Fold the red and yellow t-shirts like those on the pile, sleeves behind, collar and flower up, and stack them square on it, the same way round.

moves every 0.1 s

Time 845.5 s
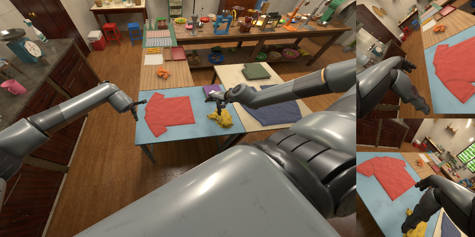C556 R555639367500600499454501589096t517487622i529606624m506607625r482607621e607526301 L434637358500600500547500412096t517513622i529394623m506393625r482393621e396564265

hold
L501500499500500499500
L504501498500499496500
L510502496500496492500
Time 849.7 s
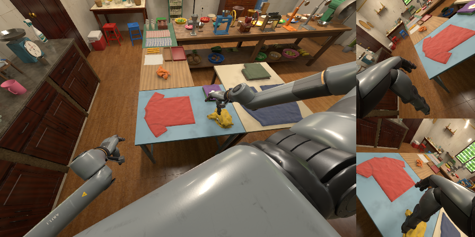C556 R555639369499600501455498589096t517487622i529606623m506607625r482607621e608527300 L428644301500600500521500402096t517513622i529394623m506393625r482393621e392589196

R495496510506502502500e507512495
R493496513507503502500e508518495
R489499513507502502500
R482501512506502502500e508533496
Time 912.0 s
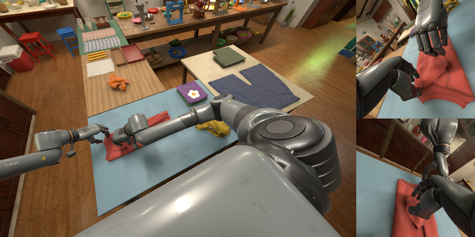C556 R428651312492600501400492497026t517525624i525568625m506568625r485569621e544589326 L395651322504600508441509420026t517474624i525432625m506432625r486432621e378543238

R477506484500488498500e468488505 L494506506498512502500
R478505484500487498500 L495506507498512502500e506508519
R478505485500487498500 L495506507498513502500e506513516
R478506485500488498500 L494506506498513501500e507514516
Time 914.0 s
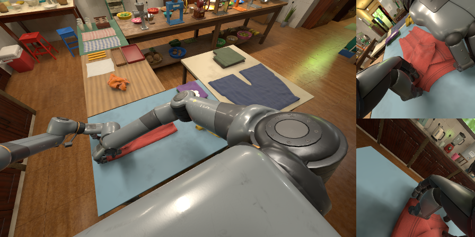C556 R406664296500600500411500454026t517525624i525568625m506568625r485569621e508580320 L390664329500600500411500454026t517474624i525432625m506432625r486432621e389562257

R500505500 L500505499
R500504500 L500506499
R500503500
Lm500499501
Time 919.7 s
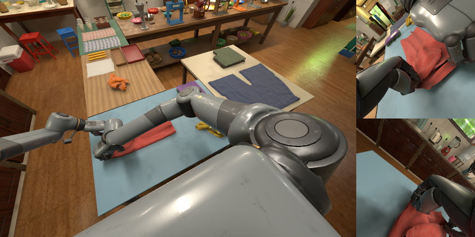C556 R409658298497600498411496454000t515543621i524557624m506557625r487551621e513579324 L392658330497600498411496454000t517450618i524444624m506444624r487448621e387556256

R503490501499500502500 L504490502
R503494501
L501498500
hold
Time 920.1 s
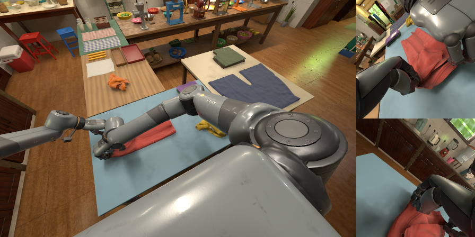C556 R410656298495600498411494454000t515543621i524557624m506557625r487551621e515578326 L393656330496600498411495454000t517450618i524444624m506444624r487449621e387554256

hold
hold
R500499500
hold
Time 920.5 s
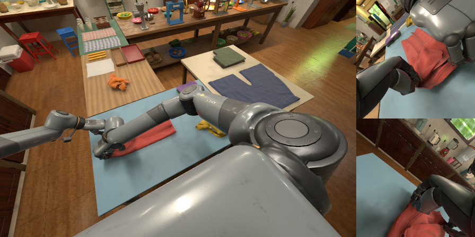C556 R410656298495600498411494454000t515543621i524557624m506557625r487551621e515578326 L393656330496600498411495454000t517450618i524444624m506444624r487449621e387554256

hold
hold
hold
L500500500500500501500
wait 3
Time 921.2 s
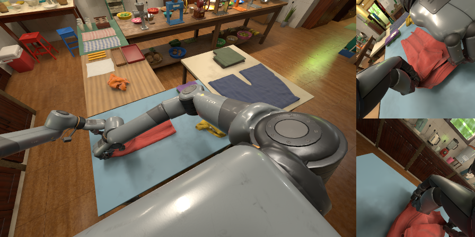C556 R410656298495600498411494454000t515543621i524557624m506557625r487551621e515578326 L393656330495600498411495454000t517450618i524444624m506444624r487449621e387554256

hold
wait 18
R505493502e505494506 L505493502499500501500
R509486504499500501500e512491511 L509486505499500502500
R512484505499500502500e516492511 L511483506499500502500
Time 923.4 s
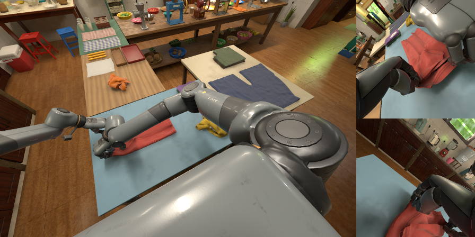C556 R412653299494600497411494454000t515543621i524557624m506557625r487551621e518576328 L395653331494600497411493454000t517450618i524444624m506444624r487449621e387550257

R513484505499500502500 L512484505499500502500
R513485506499500502500 L513484506499500503500
R513486507499500502500 L513485507498500503500e502490504
R514486508499500502500 L514486508498500502500
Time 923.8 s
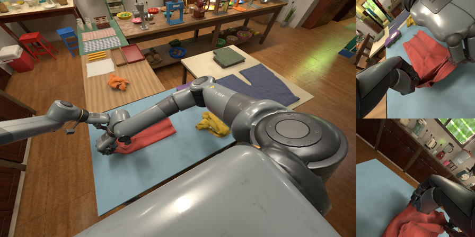C556 R417647302491599496412490454000t515543621i524557624m506557625r487551621e525573332 L400646334490599495412488454000t517450618i524444624m506444624r487449621e387544259

R515486508499500502500 L515487508499500502500
R517487508499499502500 L517487508499500502500
R518489508498499502500 L518488508499500502500
R518489509498500502500 L518489509499501503500
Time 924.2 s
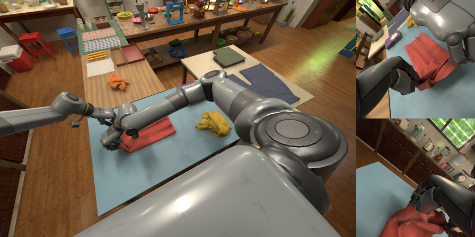C556 R424641306487599494412486454000t515543621i524557624m506557625r487551621e535570336 L407640338487599493412485454000t517450618i524444624m506444624r487449621e390539262

R519490510 L518490510499500503500
R519491510499500501500 L520491510498500502500
R520492510499500502500 L521492510498500502500t504483491e509497510
R521494510499500502500 L521493511499500502500
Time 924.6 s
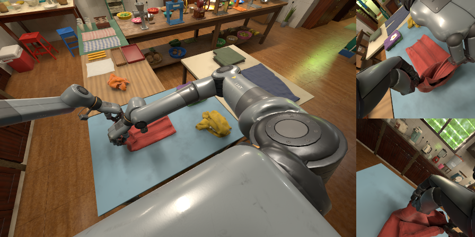C556 R433637310485599493412483455000t515543621i524557624m506557625r487551621e545567338 L416636342483598491413480455000t517450618i524444624m506444624r487449621e394536267

R521495510499500502500e522488503 L521494510499500502500
R521495511499500502500e521488502 L521495511499500503500
R522496511499500502500 L522496511499500503500
R523498511 L522498511499500502500
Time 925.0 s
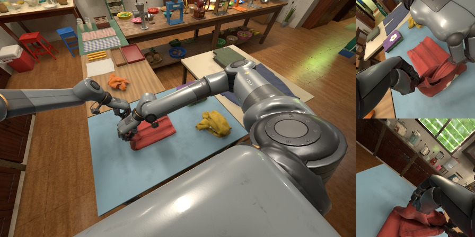C556 R442635315481598491413479455000t515543621i524557624m506557625r487551621e555562338 L425634347479597489414476455000t517450618i524444624m506444624r487449621e400534272

R521499510499499501500 L521498511499500502500
R512499506 L513499506
R503500502499500500500
L499500500m500509496
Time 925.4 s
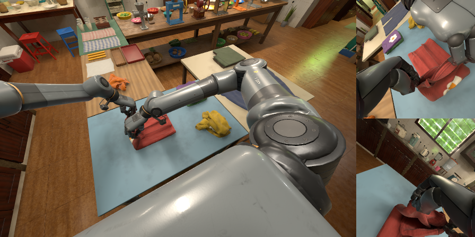C556 R447634318480597490414477455000t515543621i524557624m506557625r487551621e560561337 L431634350477597488414474455000t517450618i524444624m506444624r487449621e404534276

R499500499
hold
hold
Li499516493
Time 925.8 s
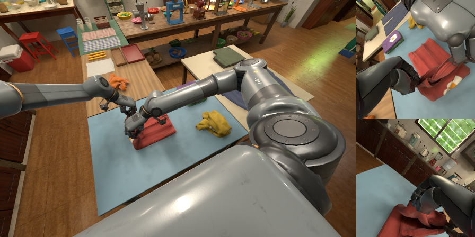C556 R448634318480597490413478455000t515543621i524557624m506557625r487551621e560561338 L431634350477597488414474455000t517450619i524444624m506444624r487449621e404534276

hold
hold
Lt504482491
R500500500 L499500499
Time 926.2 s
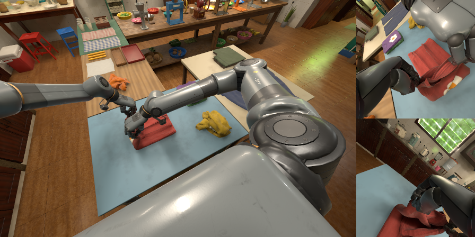C556 R448634318480597490413478455000t515543621i524557624m506557625r487551621e561561338 L431634350477597488414474455000t517450619i524444624m506444624r487449621e404534276

R499500500 Lm500509496 B500500498
R499500499 L499500499t504482490i499517492r500501500 B500500496
R499500499500499500500 L498500499m500510496 B500500494
R498500499 L497499498m500510495 B500500492
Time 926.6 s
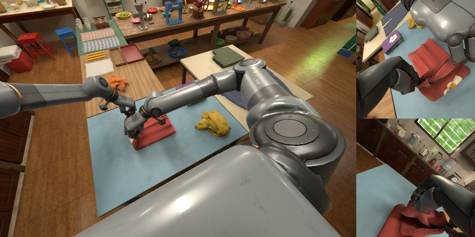C556 R447634317480597490414478455000t515543621i524557624m506557625r487551621e560561338 L430634350477597488414474455000t517450619i524444624m506444624r487449621e404534276

R497500498500499500500 L496499497500499500500 B500500491
R496499497500499500500 L495500497500498500500 B500500490
R494499496500498500500 L493500496500498500500 B500500488
R493500496 L491500494500498500500 B500500487
